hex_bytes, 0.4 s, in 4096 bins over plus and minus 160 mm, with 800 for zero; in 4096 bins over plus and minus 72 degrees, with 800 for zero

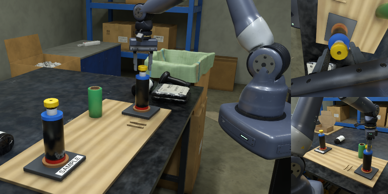R -2 293 1201, 1 100 -1, -99 0 -14, 49. Base. Camera 509, 1 33 94, 100 -3 0

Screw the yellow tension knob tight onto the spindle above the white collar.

7F77FB8018017FA2D68EA800800800
